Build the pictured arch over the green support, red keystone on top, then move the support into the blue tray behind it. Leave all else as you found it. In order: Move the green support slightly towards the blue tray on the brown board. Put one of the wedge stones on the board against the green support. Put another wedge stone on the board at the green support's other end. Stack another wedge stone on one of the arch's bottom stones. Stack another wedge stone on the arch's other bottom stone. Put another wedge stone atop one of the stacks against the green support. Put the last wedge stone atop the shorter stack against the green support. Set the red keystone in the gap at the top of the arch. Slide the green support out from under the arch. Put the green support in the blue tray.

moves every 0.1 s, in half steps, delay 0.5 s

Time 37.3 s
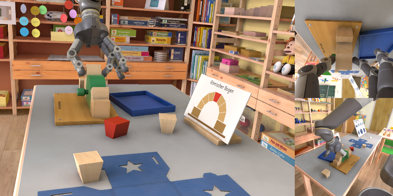C516 R460549491515583446596500527051t500461676i530597675m500536678r470597675e396434468

R500428500i500504496r500502498
R500450500i500502498
R500474500r500501499
Ri500503497
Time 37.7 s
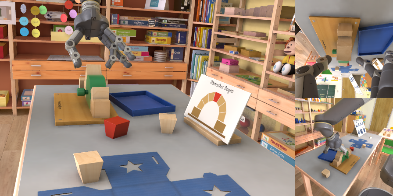C516 R460541491515583447596500527073t500451676i530620661m500547678r470620661e394431465

hold
hold
B499500499
B490500493
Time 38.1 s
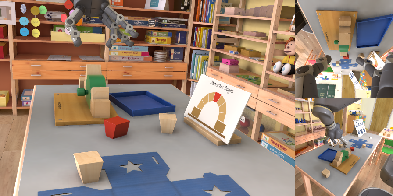C516 R460525491515583447596500527073t500451676i530623659m500547678r470624657e390428460

B475500484
B463501475
B460501472
B467501478
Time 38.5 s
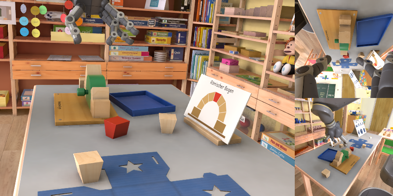C516 R460524490515583446596500527073t500451676i530622659m500547678r470625657e390428460

B482500489
hold
hold
hold
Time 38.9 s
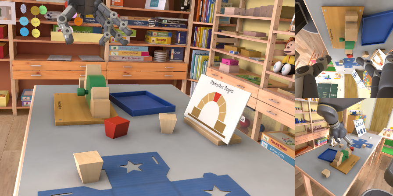C516 R453524484512583446597500522073t500451676i530622659m500548678r470625657e382428456

hold
hold
R507500479
R513500455
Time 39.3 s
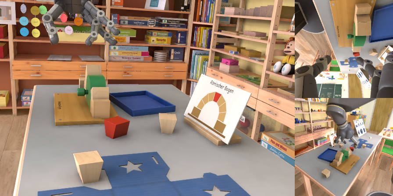C516 R447524478510583445598500518074t500451676i530622659m500548678r470625657e374428453

R522508429503506500500
R527518412503514500500
R528522405504522501500
R528522408506530500500
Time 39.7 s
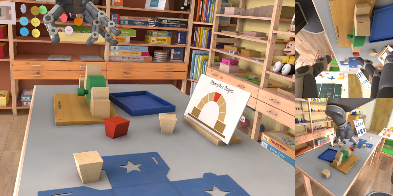C516 R447525478510583445598500519074t500451676i530622659m500548678r470625657e374428453

R528520410507534498500
R527522415507534498500
R526522416507536498500
R526522416507536498500
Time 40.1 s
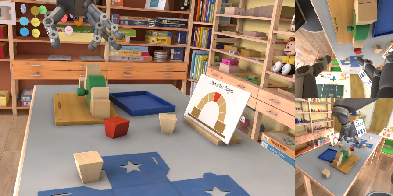C516 R451527463507584446599500514074t500451676i530622659m500548678r470625657e375426448

R527522415507534498500
R526522416507534498500
R526522416507536496500
R526522416507534496500
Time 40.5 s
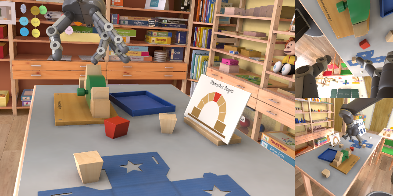C516 R457532444494586450599500489074t500451676i530622659m500548678r470625657e380427444

R526522416507534496500
R524524418506536494500
R524526418506536494500
R524526418506534494500
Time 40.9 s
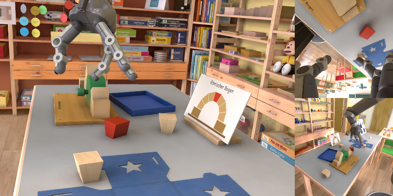C516 R463537425482589458592501462074t500451676i530622659m500548678r470625657e389430441

R524528418504534493500
R524528418504534493500
R523530419504534493500
R521534423504534493500
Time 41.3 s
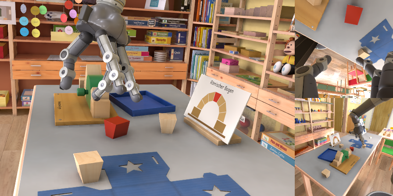C516 R468542406474591469578500438074t500451676i530622659m500548678r470625657e398434435

R516534440503528494500
R511530460500518494500
R504516482499508496500
hold
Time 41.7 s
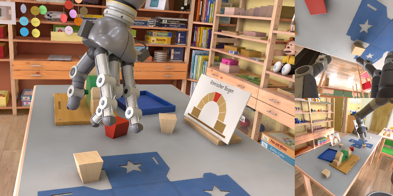C516 R474548388471593480559501419074t500451676i530622659m500548678r470625657e409441428

R500500500
R501500501500500500500
hold
hold
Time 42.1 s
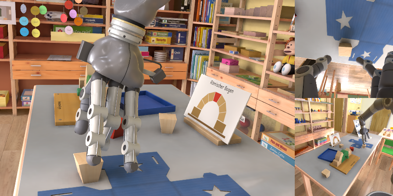C516 R477556375471595488540501408074t500451676i530622659m500548678r470625657e416448420

R499514501t500504500i500502498m500496500
R500532503500498500500t500505500m500495500
R503540503t500505500m500495500
R501538501t500505500i500503497m500495500
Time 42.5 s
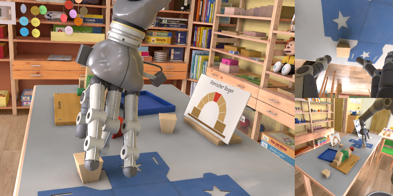C516 R478556374471595488539500408074t500451676i530622659m500548678r470625657e417448420

R499532501500498497500t500505500m500495500
R500524500t500505500m500495500
Rt500505500m500495500
R500502500t500505500m500495500
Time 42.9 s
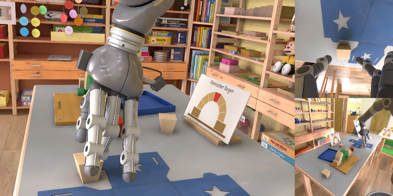C516 R478560375471595488540500408069t500453676i530622660m500545678r470625657e418449420

Rt500505500m500494500
Rt500505500m500494500
Rt500505500m500494500
Rt500505500m500494500
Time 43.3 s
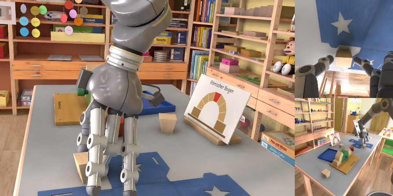C516 R478567375472595487541500409058t500458676i530621660m500539678r470625657e420452420

R500500500t500501500m500499500
Rt500508498i500502498m500487496r500497503
R500498503t500516495i500499501m500475491r500493506
R499484513t500522492i500495504m500466486r500493506
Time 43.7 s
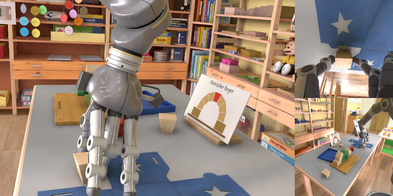C516 R478567375472595487541500409046t500463676i530621661m500533678r470625657e420451420

R498468525500498500500t500522493i500493505r500492506
R494456550503490494500t500522493i500492506m500467487r500492506
R491454569507480490500i500492505r500492506
R490456568508474486500i500492505r500492505
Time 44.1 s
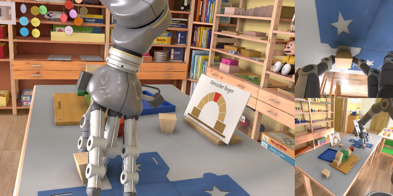C516 R478567375472595487541500409040t500466676i530620661m500529678r470624658e420451420

R491466558510472484500i500493504r500492505
R492472554511470486500i500493504r500492505
R492474554513470487500i500493504r500492505
R492478554513470487500
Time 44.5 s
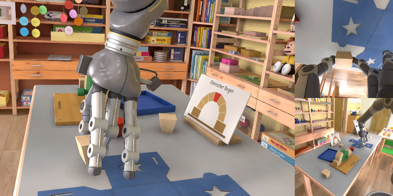C516 R477560383476596488546500411038t500467675i530612667m500529678r470614666e415447423

R494478552514470488500
R494478552517470488500i500497501
R494480552517472488500
R494482552515472490500
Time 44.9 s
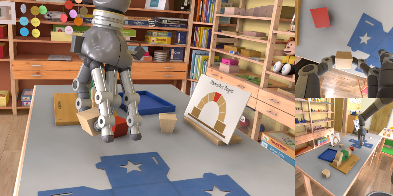C516 R475553397490599491565500424038t500467675i530603673m500529678r470604672e402435425

R494482552517470491500i500497501
R495482554518470493500
R495484554518472493500
R495486554518472493500
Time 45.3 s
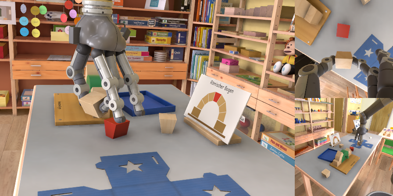C516 R474548409501600501581500441038t500467675i530598675m500529678r470600675e391429424

R495488554520470494500
R495488554520470497500
R497490555520470497500
R495492557521470498500
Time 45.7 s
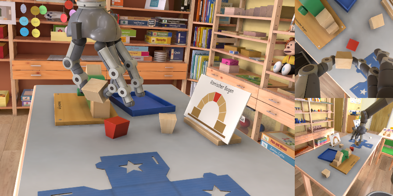C516 R473544421506599514592500461038t500467675i530595676m500529678r470600675e385426422

R497492555520470500500
R497496555520472500500
R495500557520472500500
R498506554520470503500
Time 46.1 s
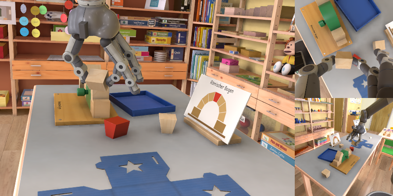C516 R472541434505596529599500483038t500467675i530595676m500529678r470600675e383425420

R499514550518472504500
R501522537516478504500
R499524521511484503500
R499516507507492501500
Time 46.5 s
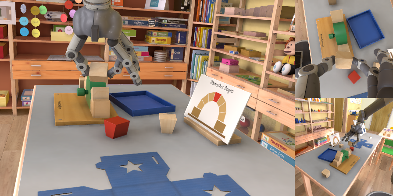C516 R471540447497590543600500506038t500467675i530595676m500529678r470600675e387427419

hold
hold
hold
hold
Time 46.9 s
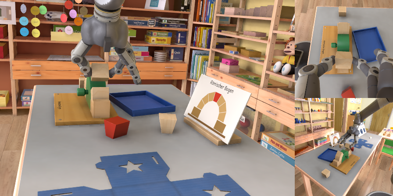C516 R470543457486584552597500526038t500467675i530595676m500529678r470600675e396431418

R500510500499500499500
R499520499
R499522499
R500516500
hold
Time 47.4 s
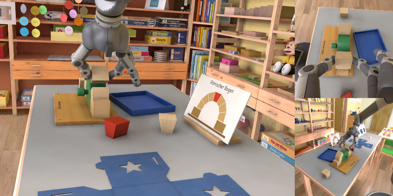C516 R470545457484583554596500528038t500467675i530595676m500529678r470600675e399433417

R499502501
R499500499499500499500
hold
hold
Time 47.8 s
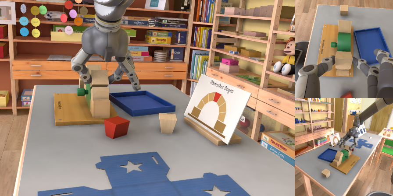C516 R470548457485583553596500528038t500467675i530595676m500529678r470600675e400434417

R501500501t500516495m500474491
R501502501t500506499m500491498
R500502500t500499500m500501500
Rt500498500m500502500
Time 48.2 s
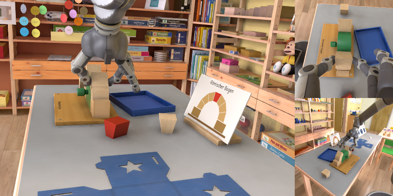C516 R470549457485584553596499528038t500467675i530595676m500529678r470600675e400434417

Rt500497500m500503500
R500498500t500496500m500503500
R501490499t500487500i500514492m500513500r500512493
R504476493500498500500t500487500i500520489m500515500r500515491
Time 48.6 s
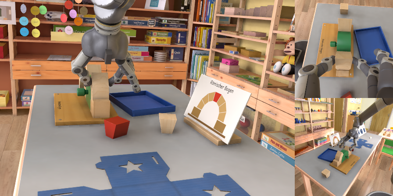C516 R470549457485584553596499528040t500467675i530595676m500530678r470600675e400434417

R514464480497490500500i500520488m500512500r500514491
R528458468494480497500t500494500i500516489r500509493
R541468467491472497500i500511491r500506495
R546482472489466497500r500505496
R551494479489464495500i500504497r500507495
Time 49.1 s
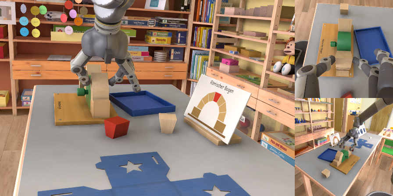C516 R470548457485584553596499528051t500461675i530597675m500536678r470602674e400434417

R551500482490464493500i500502498r500505496
R551504485490464493500r500505496
R551508488490464493500r500505496
R549510489491466492500r500505496
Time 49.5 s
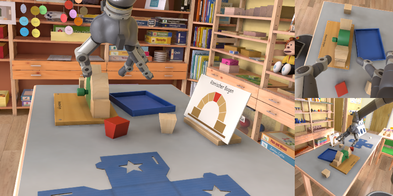C516 R476540451480586547591499541073t500451675i530620661m500547678r470615665e402436416

R549512489493466490500
R549514489493464490500
R548516488493464490500
R548516488494466489500r500502498
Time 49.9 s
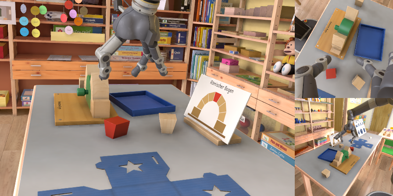C516 R487540446472590533576500565073t500451676i530624657m500547678r470620661e413444417

R547516489494466489500
R547520489494466489500
R545522488496466487500
R542526488497464486500
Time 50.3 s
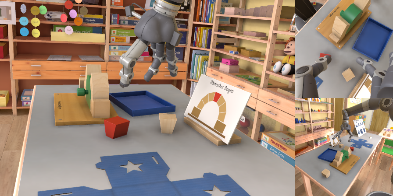C516 R498543444471594520555500583073t500450676i530624657m500547678r470623658e422455420

R538528490498466487500
R527530493498472490500
R515526496498480493500
R507514498500490494500
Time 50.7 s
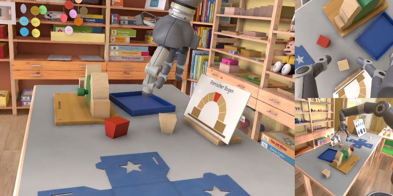C516 R509547441475596508531500595073t500450676i530624657m500547678r470623659e429464423

hold
hold
hold
R497516500t500504500m500496500r500502498
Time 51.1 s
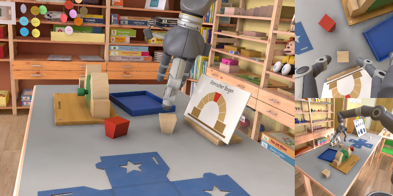C516 R517553438482598501506500600073t500450676i530624657m500547678r470623659e433470424

R496532499t500505500m500495500
R497540500m500495500
R499538501499500499500t500505500m500495500
R500530500t500505500m500495500
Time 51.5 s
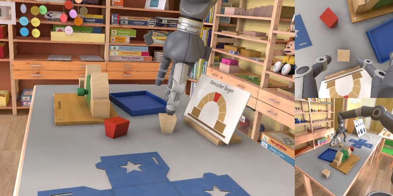C516 R518555438484599500502500600073t500450676i530624657m500547678r470623659e432470424

R500522500t500505500m500495500
Rt500505500m500495500
Rt500505500m500495500
Rt500505500m500495500
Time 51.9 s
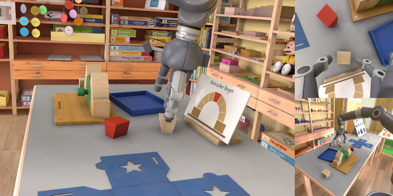C516 R517561438484599500502500600066t500454676i530624657m500543678r470622660e433471423

R500500500t500505500m500495500
Rt500505500m500495500
Rt500505500m500495500
Rt500505500m500495500
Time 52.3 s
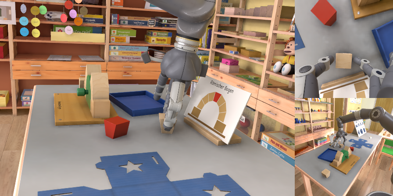C516 R517566438485599500502501600055t500459676i530624657m500538678r470622660e434472423

Rt500504499i500500501m500493498
R499496501t500511497i500497503m500480494r500499500
R494480503t500519494i500493506m500469488r500495504
R490458507500504500500t500521493i500493506m500467487r500493506
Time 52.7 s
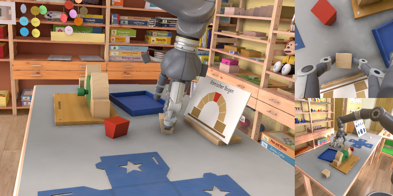C516 R517566438485599500502500600044t500464676i530624657m500532678r470622660e434472423

R475436520499512496500t500523492i500492506m500466486r500494504
R459426533498522493500i500492506r500495503
R451430539498530490500t500522493i500492506r500496503
R451446536500534489500i500492505r500492505
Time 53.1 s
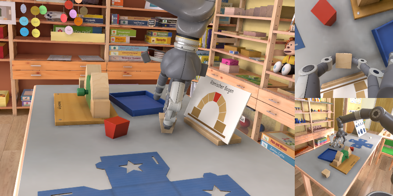C516 R517565438485599500502500600039t500467676i530623658m500529678r470619662e433472423

R451458539497534489500i500492505r500493504
R450460540497534489500i500492505r500497502
R448464542496536490500i500492505r500497501
R447466540496536490500
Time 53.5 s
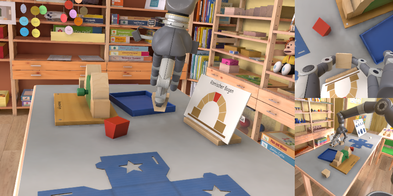C516 R511551444489599501514501599038t500467675i530613666m500529678r470610668e426460424

R446468545493534490500
R446470545493534490500r500496502
R447476546493534490500r500494503
R444478546491536492500
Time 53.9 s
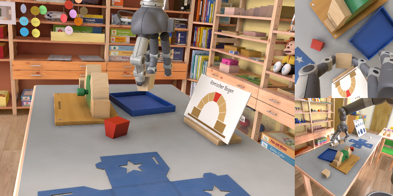C516 R500542452499600500540500592038t500467675i530604672m500529678r470605672e412443427

R443482548490536493500
R444486549490534493500
R444490549490534493500
R443496548490536493500
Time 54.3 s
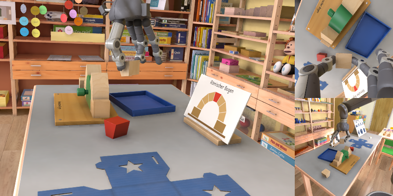C516 R488535462507600495563500577038t500467675i530599675m500529678r470600674e398433433

R446508548490536496500
R450520543489534497500
R465530530491526497500
R482534516493518499500
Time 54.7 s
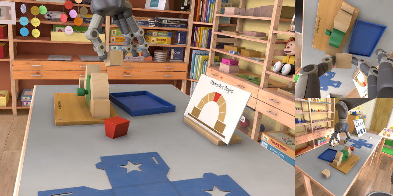C516 R475531472510598485582500557038t500467675i530599675m500529678r470596676e388429439

R494522506497510500500
hold
R499498499500500500500
hold
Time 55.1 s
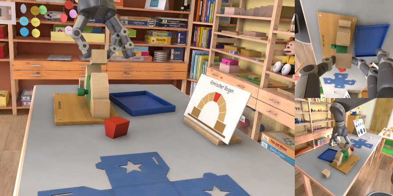C516 R464534482509596475594500534038t500467675i530599675m500529678r470596676e384429445

R500502500
R497510500
R497518500
R499518501499500499500
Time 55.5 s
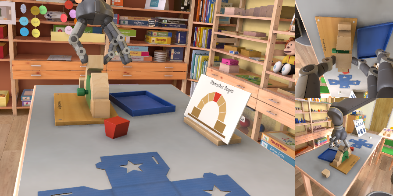C516 R462538483508596472596500528038t500467675i530599675m500529678r470596676e385430448

R499514501
hold
R500502497
hold
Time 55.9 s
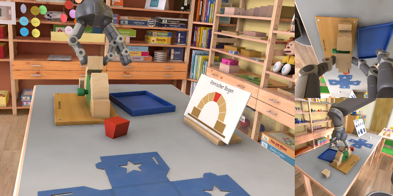C516 R462539483508596472596500528038t500467675i530599675m500529678r470596676e386431449

hold
R500500500t500517495m500474491r500499500
R501502501t500506499m500491498
Rt500499500m500501500r500501500
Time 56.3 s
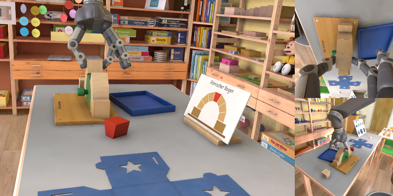C516 R462542483508595471596500528038t500467675i530599675m500529678r470596676e386431450

Rt500498500m500502500r500501500
Rt500497500m500503500
Rt500496500m500503500
R499492504t500487500i500512492m500513500r500514492
R496484510t500486500i500515491m500515500r500517490
R492480528t500489500i500516490m500512500r500516490
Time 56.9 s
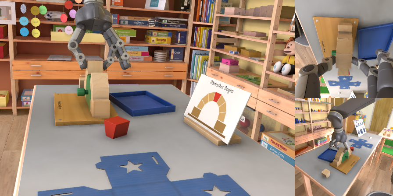C516 R462542483508595471596500528041t500466676i530599675m500531678r470595676e387431450

R489482548i500514490r500516489
R484492571r500513490
R479504585
R476520588i500505496r500503497
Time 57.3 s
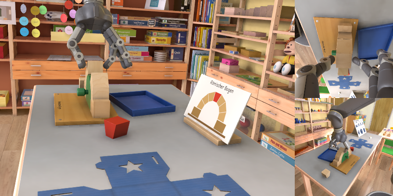C516 R462541484508595472596500528057t500459676i530605672m500539678r470603673e386431450

R473534582499500499500i500504496r500504496
R470538580
R470540580
R471542575r500505496
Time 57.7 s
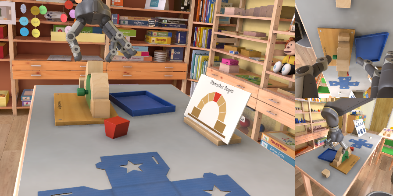C516 R459538497508596472596500528073t500451676i530620661m500547678r470622660e386433453

R471544570
R478540551500498500500
R489534528r500501499
R496520510
